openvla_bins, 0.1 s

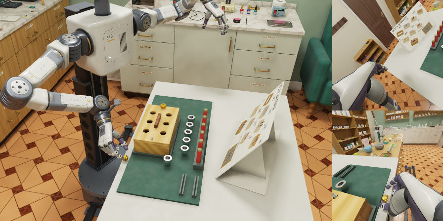R -176 171 1312, 61 72 33, -23 56 -80, 25, tips 15 19 124, 15 75 125, 6 43 75, -10 40 66, -21 39 59. L 244 -419 1655, -2 81 58, -78 -37 50, 96, tips 15 12 123, 21 -106 124, 4 -106 125, -13 -107 122, -28 -104 102. Base. Camera 1810, 2 -81 -58

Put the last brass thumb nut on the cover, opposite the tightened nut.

129 133 132 129 129 130 67 128 128 128 128 128 128 128 128 128 128 128 128 128 128 128 128 128 128 128 128 128 255 128 128 128 128 128 128 128 128 128 128 128 128 128 128 128 128 128 128
